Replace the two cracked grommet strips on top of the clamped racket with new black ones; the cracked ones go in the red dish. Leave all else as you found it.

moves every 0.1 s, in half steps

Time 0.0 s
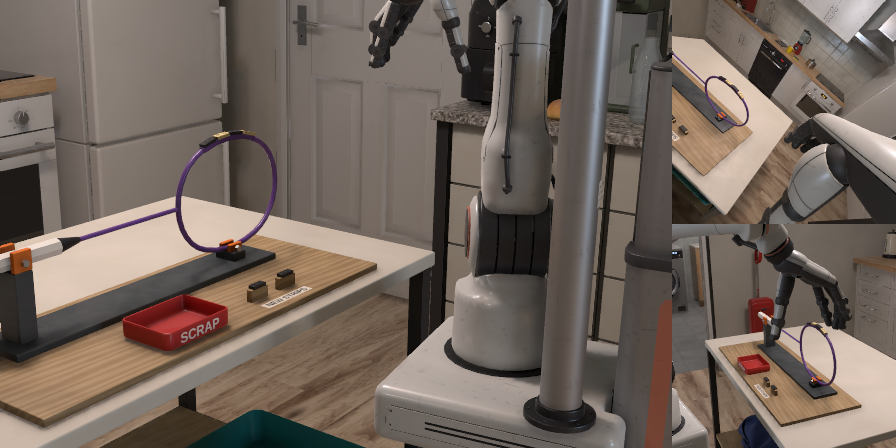C516 R537554697499600499411500545136t521485675i530648677m506649678r482650673l460647646e562509586

hold
B495501500
B484503500
R503498497 B473505500
B472505500
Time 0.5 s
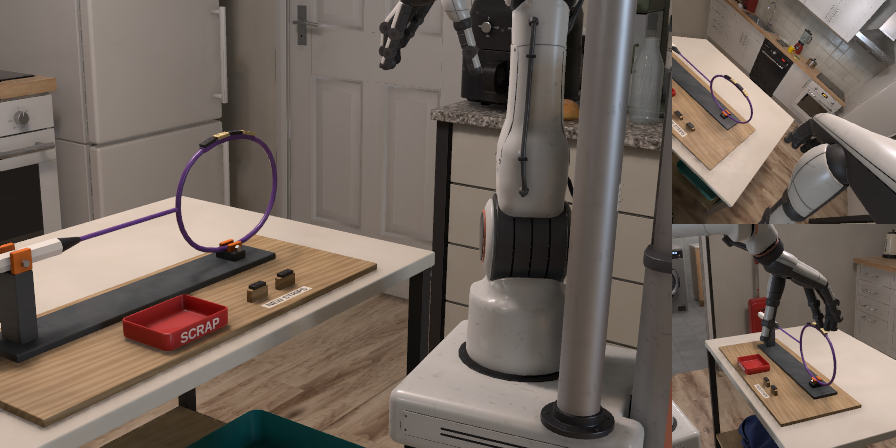C516 R544554692500600499411500545136t521485675i530648677m506649678r482650673l460647646e567509582

B483503500
hold
hold
hold
hold
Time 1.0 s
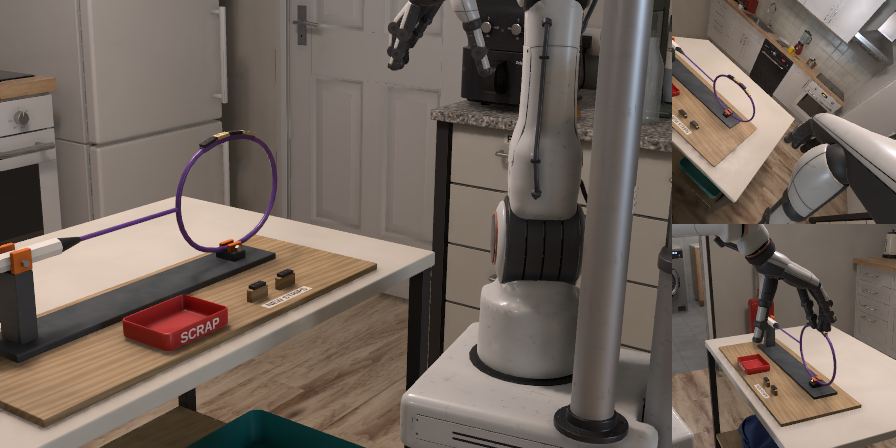C516 R546554691500600499411500545136t521484675i530648677m506649678r482650673l460647646e570509580

hold
hold
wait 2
Ri501500500m501500500r500482502l500495503
Ri503500500m502500500r500445491l503462510
Ri503500500m503500500r502414454l509421491
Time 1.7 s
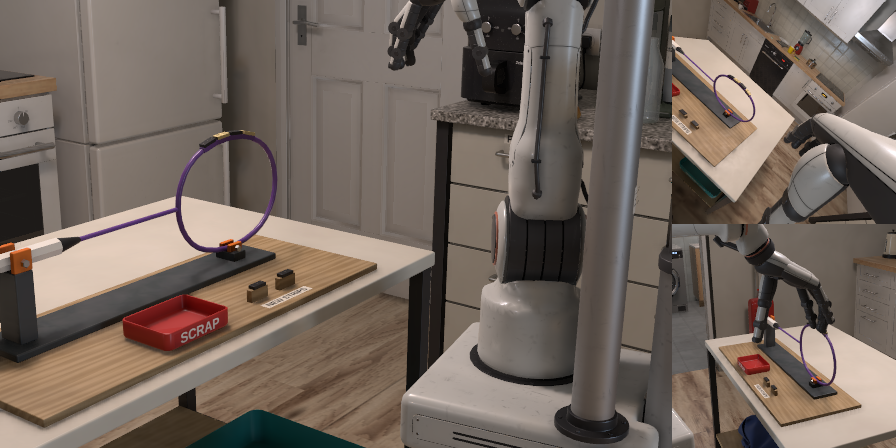C516 R546554691500600499411500545136t521485675i531648677m507649678r482625673l461635652e570509580

Rr504431429l510417449
Rr502470439l505452434
Ri501500500r501495471l500491455
Rr501499494l499503482
Rt500501500i500497501m500499500r501500494l501501493
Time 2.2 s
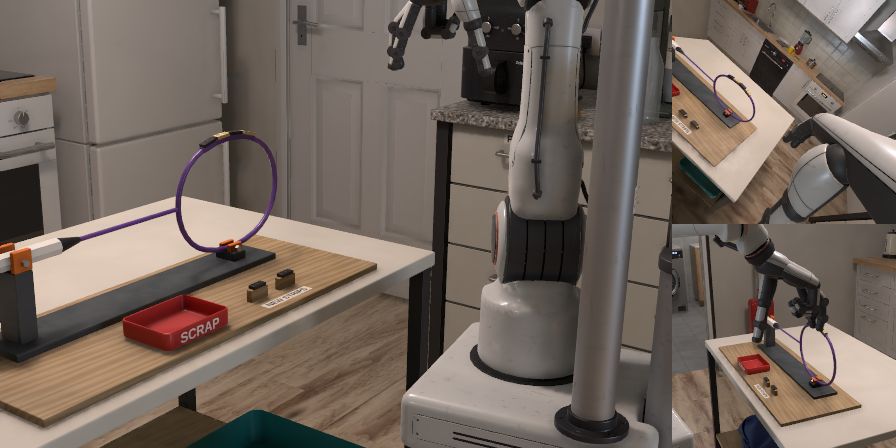C516 R546554691500600499411500545136t521484675i534648677m509649678r485557600l469555590e570509579

R489500497t500506502i500491501m500493500
R475504494499502502500t500511501i500486501m500488500
R448508491498504501500t500515501i500488500m500488500
R425510486498504501500t500512500i500490500m500488500
R407514483497504503500t500510500i500489500m500488500
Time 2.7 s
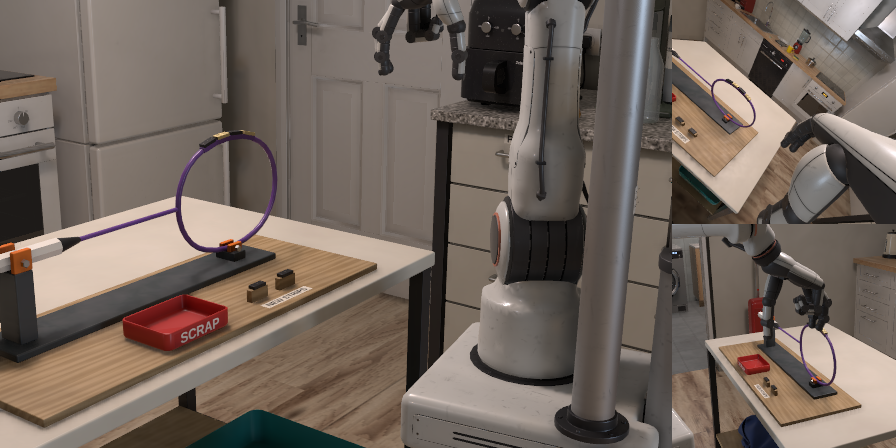C516 R536556689499600497412500547111t522500677i533631678m509635678r486557594l470555585e570509578

R397516482496506505500t500512500i500489500m500488500
R393516480496506505500t500512500i500490500m500488500
R393514480496506505500t500510500i500489500m500488500
R393516480496508505500t500510500i500489500m500488500
R393518480496508505500t500509500i500489500m500488500
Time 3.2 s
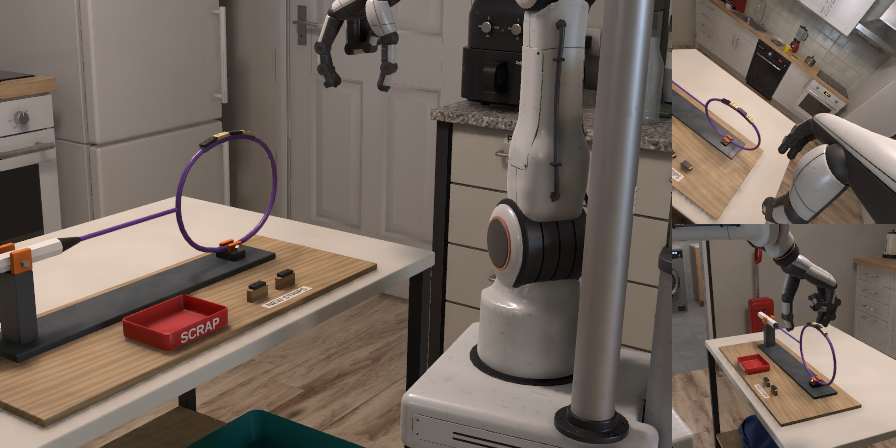C516 R510560684497600493414501551080t521515677i533615678m509617678r486557594l470555585e570509577

R395516481496506505500t500509500i500488500m500488500
R395514481498506508500t500509500i500487500m500488500
R393516480498506508500t500510500i500493500m500488500
R396516479496506507500t500510500i500494500m500495500
R407526484493506508500t500506500i500498500
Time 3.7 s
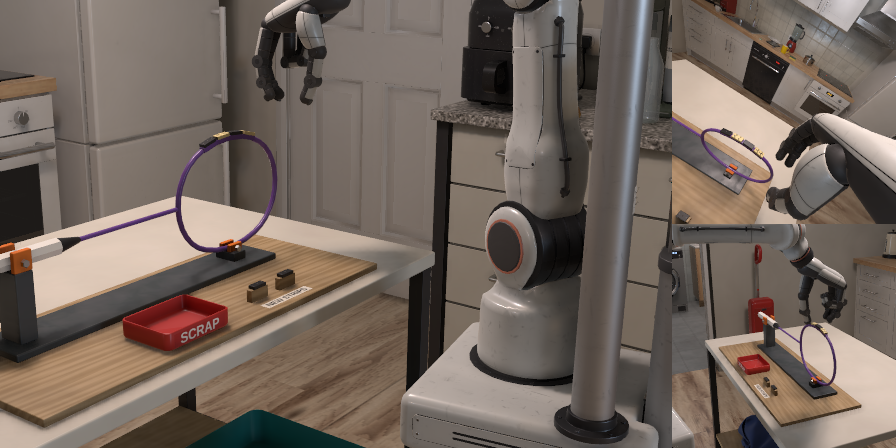C516 R478566678493599488418501557045t521531677i533598678m509597678r486557594l470555585e566509583

R421540491490506512500t501509498i500492498m500495498r500500498l500500498
R447546497488504513500t500502500i500498500m500498500r500500499l501500500
R474540503488502511500t500506499i500497499m500498499
R493522502493500508500t501517496i499493498m500493498r499500497l500501498
Rt499500500i500502500m500501500r500500501l500500501
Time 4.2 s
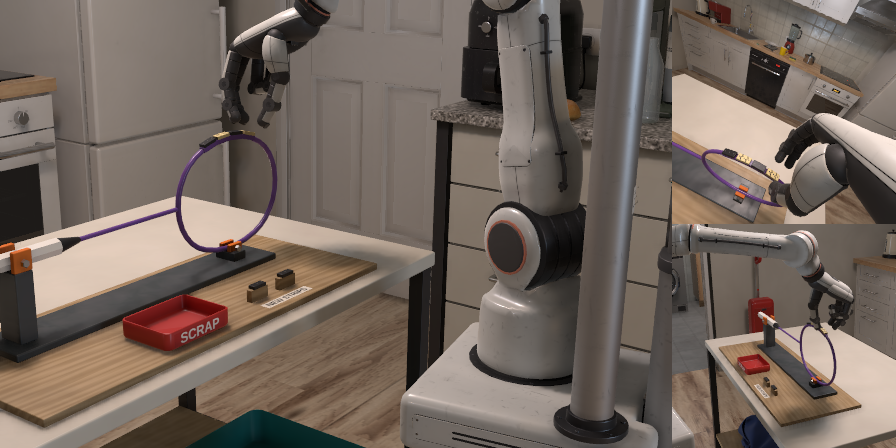C516 R465575677486597479419501559033t522539676i533593677m509594677r486557593l470555584e562510589

R502498499r500500501l500500501
Rt499492503i501504502m500503502
R502500501t500501500i500499500m500499500
Rt501500500i500499500m500500501
Rt500501500i500499500m500499500
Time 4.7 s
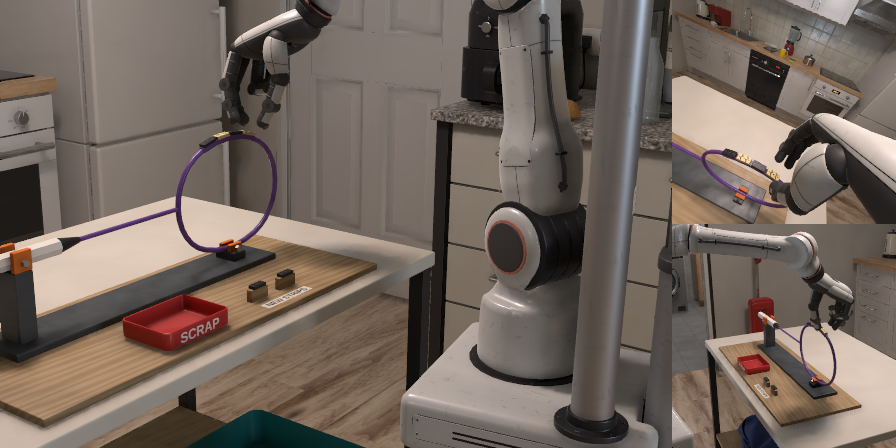C516 R465576677485597479419500559033t521540676i534593678m509594678r486557594l470555585e562510589

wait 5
Rt500499500
R501496498
hold
R502498499
hold
hold
R499506496t500504500i500496500m500497500
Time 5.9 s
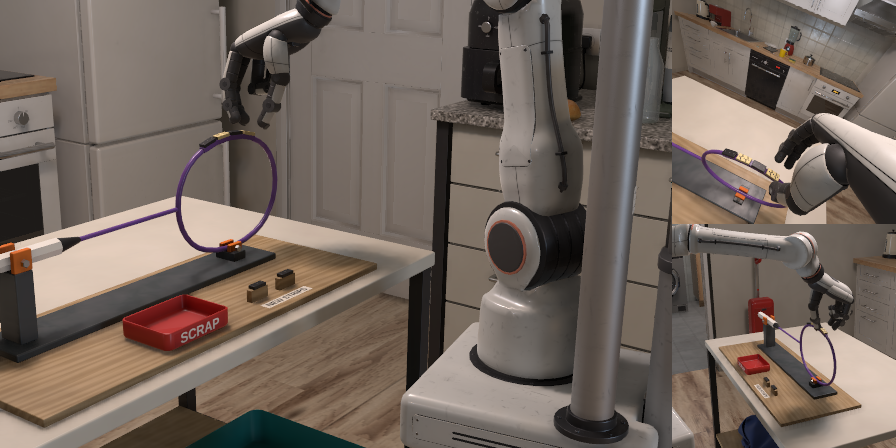C516 R465575677485597479419500559032t521539677i534593678m509593678r486557594l470555585e562510589

R498514493500502500500t500505500i500495500m500495500
R496518493
R496518493m500499500
R496518493t501507498i499496499m500497499r500500497l500500498
R497512495t500501500i500499500m500499500r499500500l501500500
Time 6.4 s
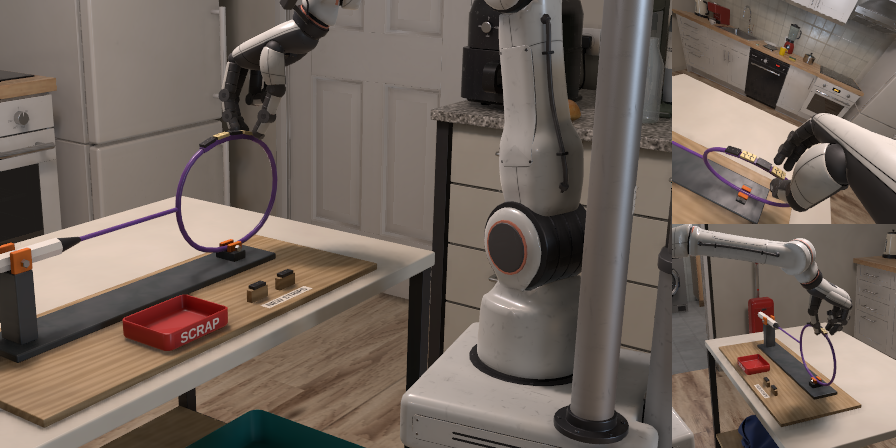C516 R464580675485597479420500560021t522546676i533587678m509589678r486557593l470555584e562510588

R499506496t500506498i500497499m500497499r500500498l500500498
Rt499497501i501502501m500501501r500500502l500500501
Rr500500501l500500501
R502498501t500498502i500499501m500499501
Rt500503501i500494500m500495500
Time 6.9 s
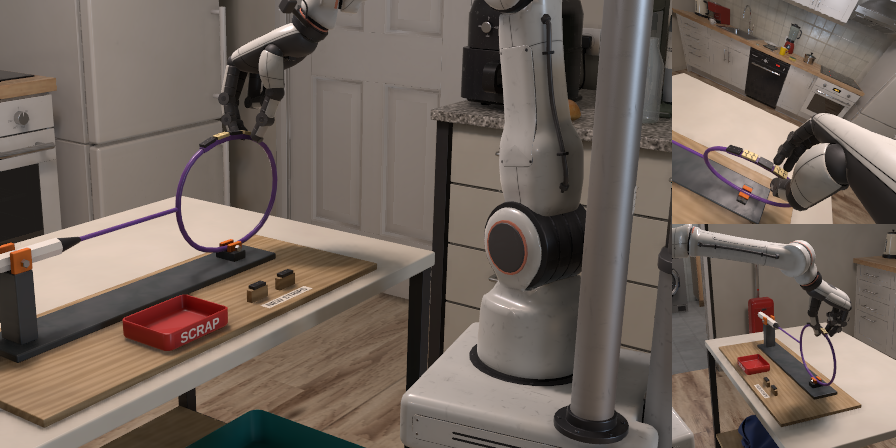C516 R463581675485597479420500560019t521546677i534586679m509587678r486557594l469555585e562510588

Rt500505500i500493500
Rt500507500i500493500m500494500
Rt500506500i500498500m500495500
Rt500501500i499496499m500499500
Rt501507497i499494498m500497498r500500499l501500499
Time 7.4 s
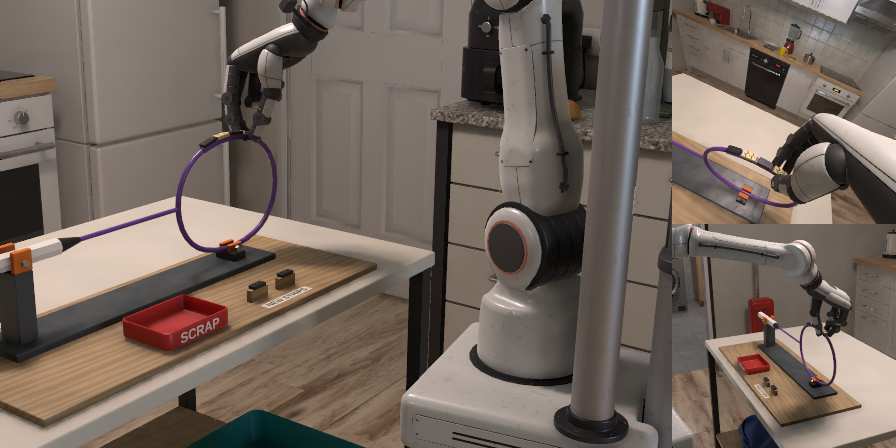C516 R463581675485597479420500560010t521550678i534581679m509582679r486557594l470555585e562510588

Rt501514494i498490496m500494496r500500496l501501496
Rt502518494i498489496m500492496
Rr500500496l501501496
Rr500500496l501501497
Rr500500496l501501497
